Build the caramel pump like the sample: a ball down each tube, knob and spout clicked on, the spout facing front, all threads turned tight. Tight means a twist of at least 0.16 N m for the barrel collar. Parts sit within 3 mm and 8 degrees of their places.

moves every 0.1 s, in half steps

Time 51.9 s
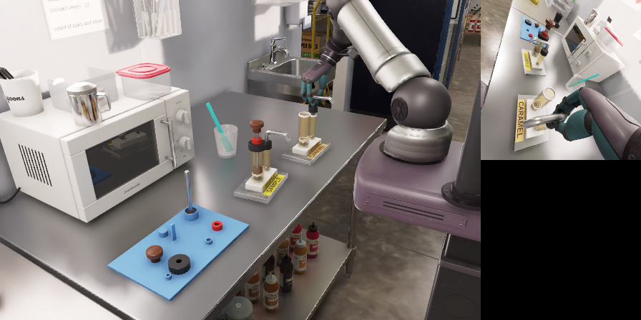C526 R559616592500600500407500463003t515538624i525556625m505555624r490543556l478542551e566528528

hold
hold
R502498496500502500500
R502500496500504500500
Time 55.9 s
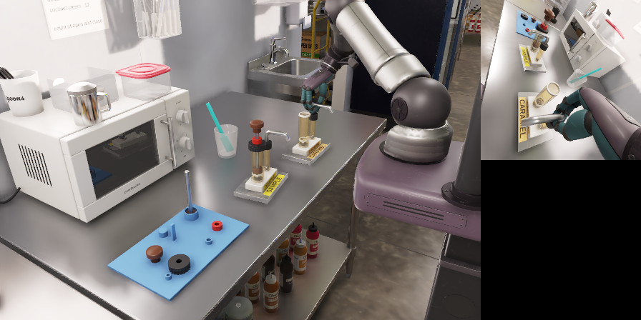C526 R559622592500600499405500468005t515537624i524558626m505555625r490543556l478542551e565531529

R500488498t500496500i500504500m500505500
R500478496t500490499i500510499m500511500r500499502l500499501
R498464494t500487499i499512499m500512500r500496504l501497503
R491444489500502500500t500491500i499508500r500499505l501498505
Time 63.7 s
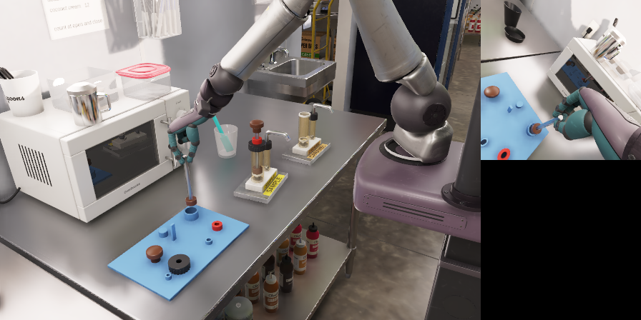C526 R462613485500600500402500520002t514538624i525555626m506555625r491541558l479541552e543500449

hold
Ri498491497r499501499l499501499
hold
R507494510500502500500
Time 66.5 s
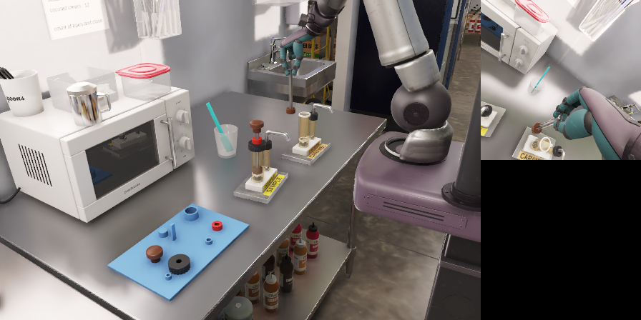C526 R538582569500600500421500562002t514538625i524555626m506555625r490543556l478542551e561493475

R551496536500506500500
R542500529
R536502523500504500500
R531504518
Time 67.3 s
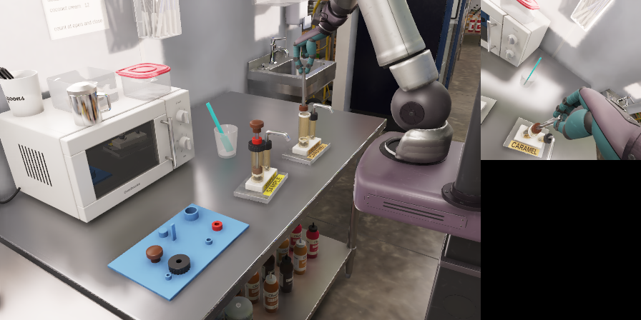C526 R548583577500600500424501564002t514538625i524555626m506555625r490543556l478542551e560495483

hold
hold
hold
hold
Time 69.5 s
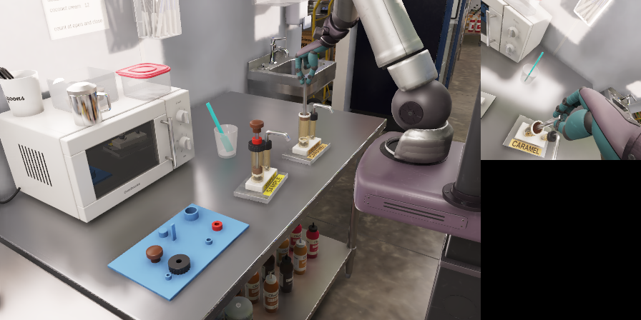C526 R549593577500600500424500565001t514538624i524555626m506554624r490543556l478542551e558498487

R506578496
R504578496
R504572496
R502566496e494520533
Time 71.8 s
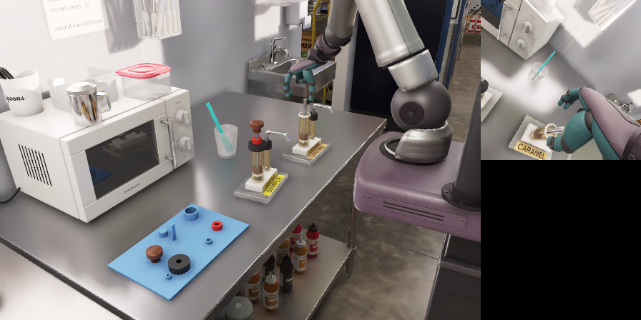C526 R543601569504599510419497559065t515507624i524587625m506587625r490540565l479539558e559496484

R434466421535474485500r500500502l500500502
R427470413537472483500
R425474411539472481500
R425480411537474479500
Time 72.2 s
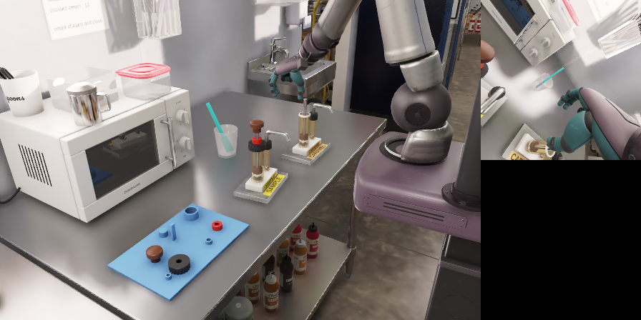C526 R532596557509595531411494546065t515507624i524586625m506587626r490540566l478539560e567490470

R429482413534476477500
R436488419530478478500
R444492426525480480500
R451496434521482480500e477504438
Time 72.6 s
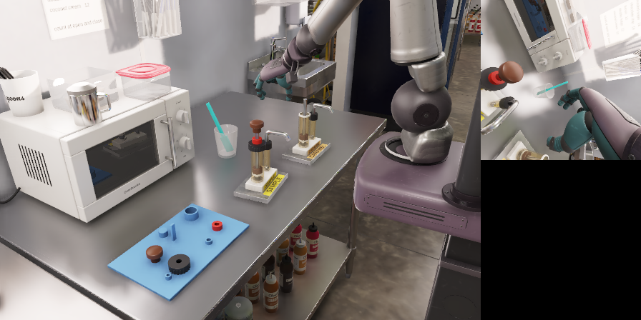C526 R522594546514588546407497535065t515507624i524586625m506587626r490540566l478539560e573487460

R451498436521484480500e462510427
R442498428520482476500e451518409
R435498417522480474500e446526394
R426502403522476468500e454530393
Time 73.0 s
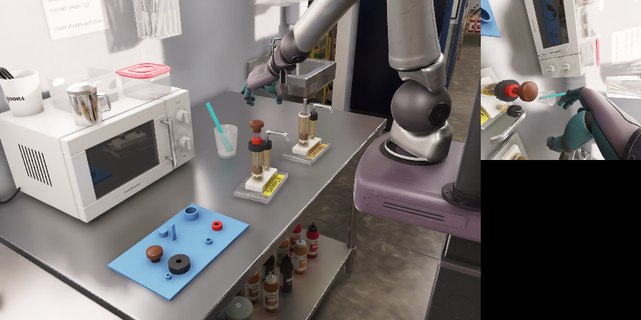C526 R513594534521579558403507525065t515507624i524586625m506587626r490540566l478539560e566489448

R420504396521474464500e465528408
R419512392517472461500e477520440
R421518392511472459500e484512471
R428524395505470458500e486506501
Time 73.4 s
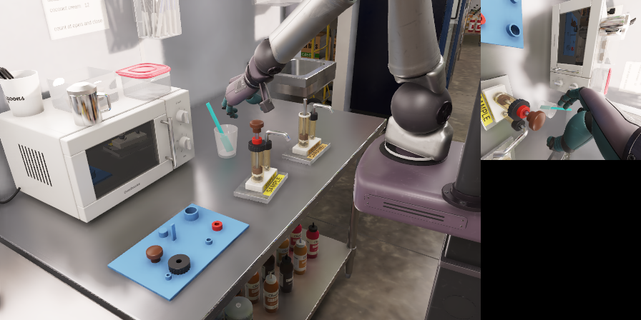C526 R500596518527568568404525513065t515507624i524586625m506587626r490540566l478539560e561493436

R432528399499470458500
R438534404495470458500
R445536408491468461500
R451540413487468461500
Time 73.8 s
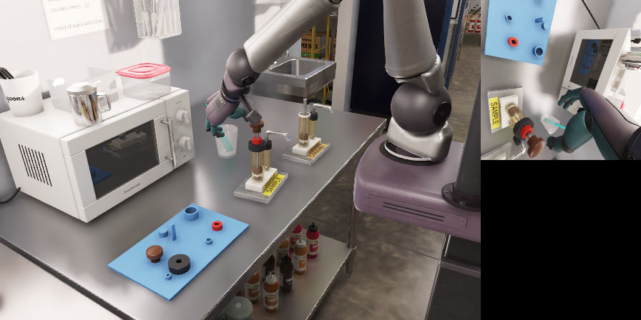C526 R491601503530563572412546496065t515507624i524586625m506587626r490540566l478539560e558494439

R456538417483466463500
R460538421481466465500
R462538425477464468500
R466538428478464470500
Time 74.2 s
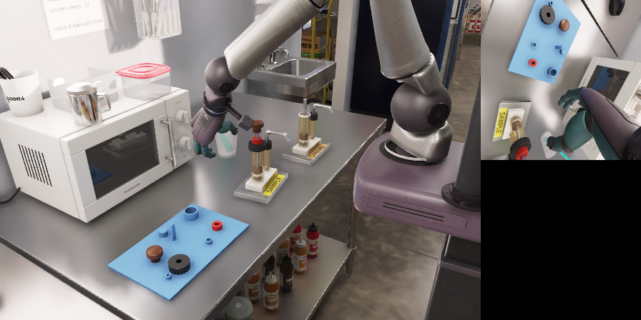C526 R484607491529564571425561476065t515507624i524586625m506587626r490540566l478539560e552496444

R467538430476464472500
R469536434474464474500
R471536436474462476500
R473534438472462476500
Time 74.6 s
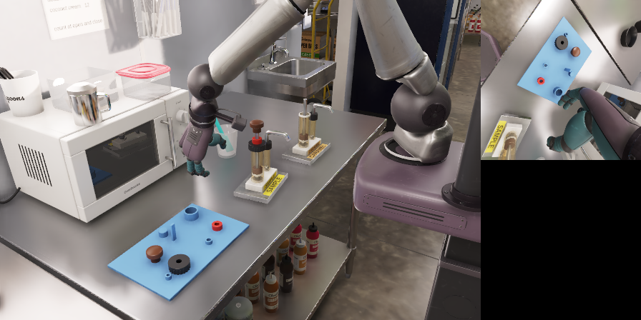C526 R478613480525569568441567454065t515507624i524586625m506587626r490540566l478539560e545499450

R473534438472462478500
R475534440470462480500
R475534442471460482500
R476534444469460484500
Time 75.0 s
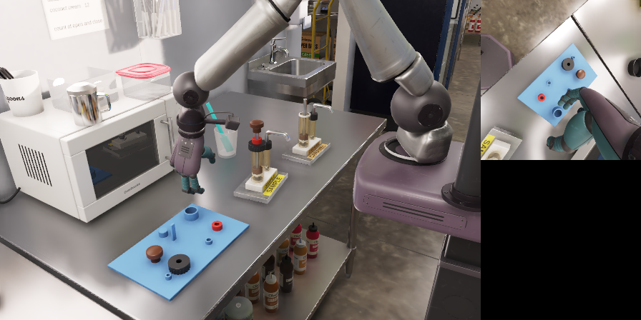C526 R474619470519576562461564434065t515507624i524586625m506587626r490540566l478539560e539503457

R478534446469460484500
R478532446467460486500
R478532446467460488500
R478532446467460490500
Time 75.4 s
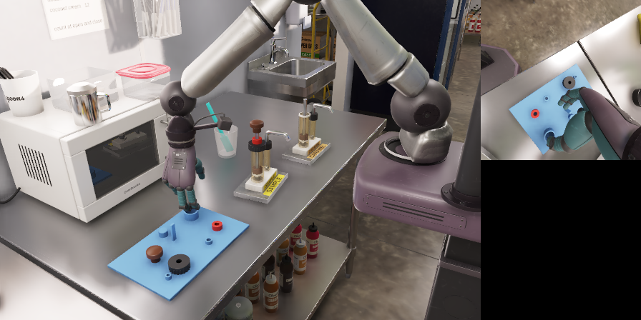C526 R470624462514583553479555419065t515507624i524586625m506587626r490540566l478539560e533509464

R478534448467462490500
R478534448467462492500
R478534448465462495500
R478534448463462495500
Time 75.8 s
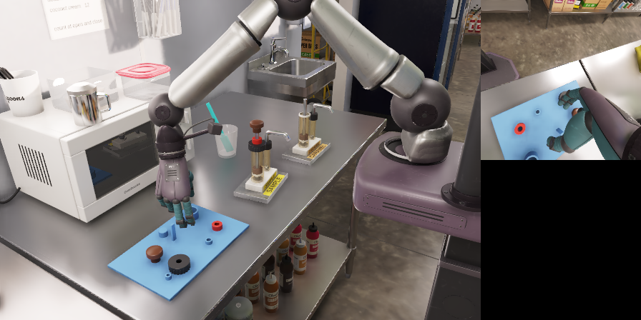C526 R466630452507592538503538408065t515507624i524586625m506587626r490540566l478539560e526517471

R478534448464462497500
R478536448464462497500
R478536448464462499500e460574523
R478534450464464501500
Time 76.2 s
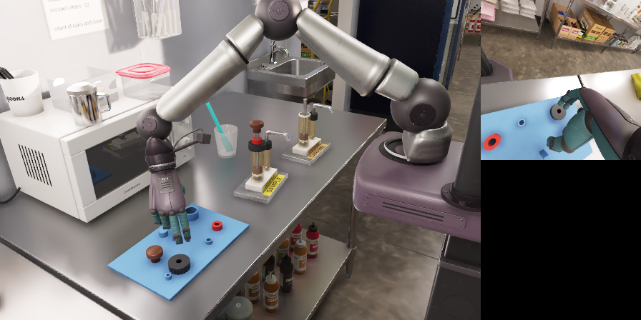C526 R462636443503598521523520405065t515507624i524586625m506587626r490540566l478539560e520527476

R480532453466468503500
R483530459472474502500
R487526465476478502500
R490520473480482502500
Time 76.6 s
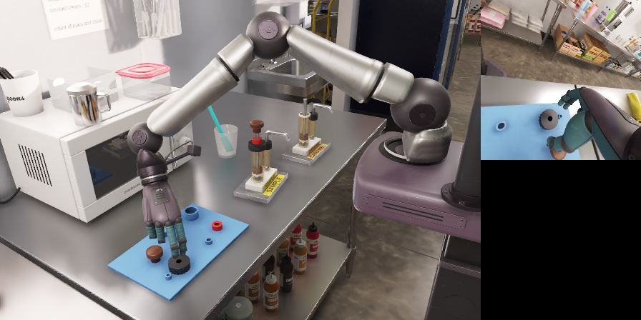C526 R459641436501600506537505407065t515507624i524586625m506587626r490540566l478539560e515538478

R492516479484486501500
R495510486488490501500
hold
hold
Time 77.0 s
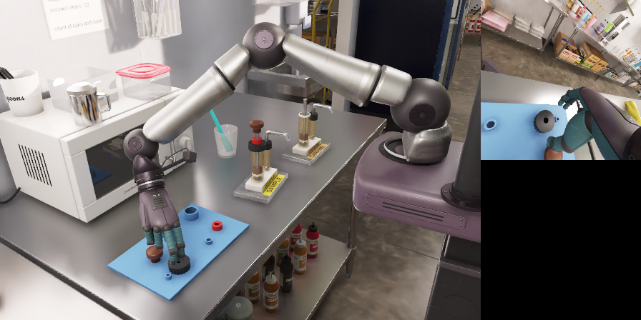C526 R457643433500600500542500409065t515507624i524586625m506587626r490540566l478539560e513543479

hold
hold
R508514503
R514532505
R519546507
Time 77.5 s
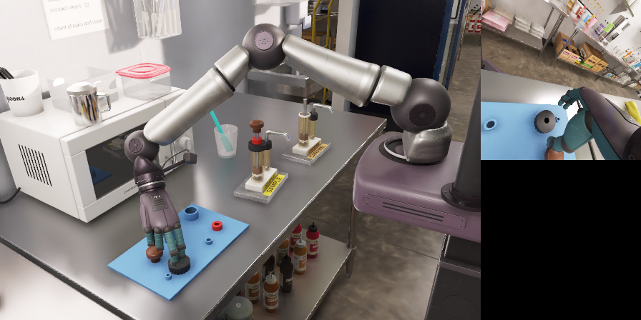C526 R458645433500600500542500409065t515507624i524586625m506587626r490540566l478539560e513544479

R517550507
R512546505
R510540503
R506526502
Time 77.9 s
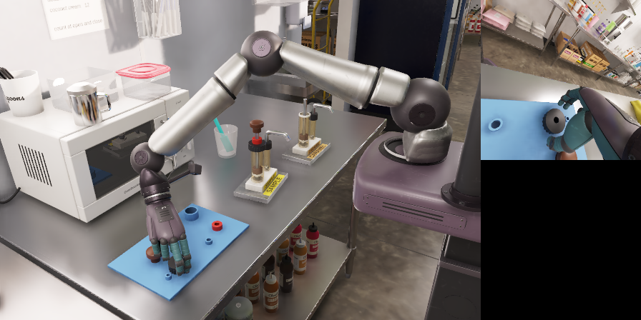C526 R460652434500600500542499409065t515507624i524586625m506587626r490540566l478539560e512548480

R504514502
hold
hold
hold
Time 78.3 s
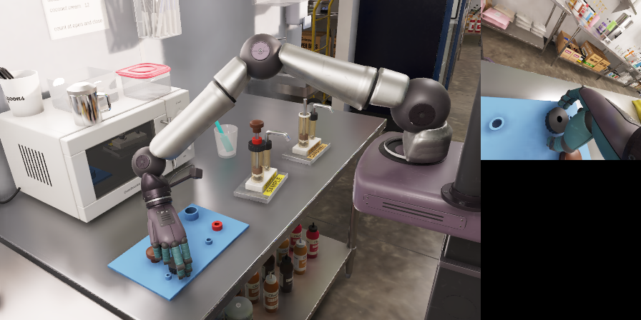C526 R460655434500600500542500409065t515507624i524586625m506587626r490540566l478539560e511549480

hold
Rt500505500i500495500m500495500
hold
Ri500495500m500495500
Rt500504500i500495500m501495500
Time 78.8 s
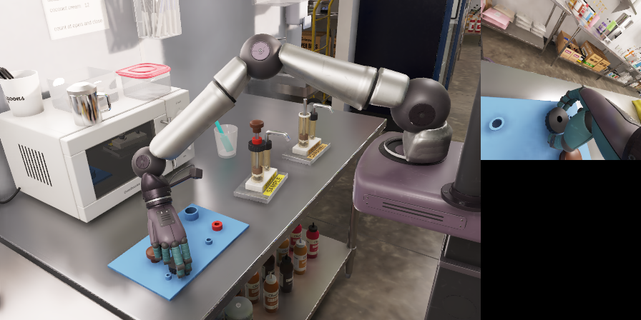C526 R460655434500600500542500409055t515512624i524581625m506582626r490540566l478539560e511549480

Rt500504500i500495500m501494500
Rt500504500i500495500m500494500
Rt500504500i500495500m500494500
Rt500499500i500495500m500494500
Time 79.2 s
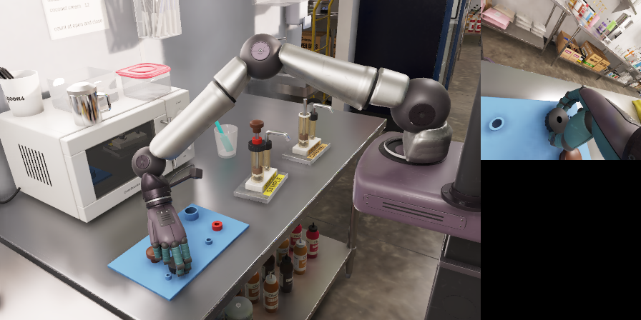C526 R460655434500600500542500409046t515515625i524576625m506576626r490540566l478539560e511549480

Rt500503500i500499500m500498499
Rt500511498i500497499m500497498r500500498l500500498
Rt501519497i499495499m500495498r500500497l501500497
Rt501519497i499493499m500492498
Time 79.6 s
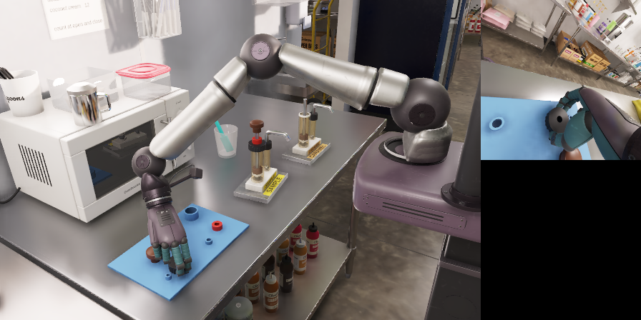C526 R460655434500600500542500409044t515516624i524576625m507575625r490540564l478539558e511549480

R502488500i499490498m499490497r500500497l501501497
R502474500r500500497
R502458500l501501498
R504446502t501518497i499491499m500491498r500500497l500500498
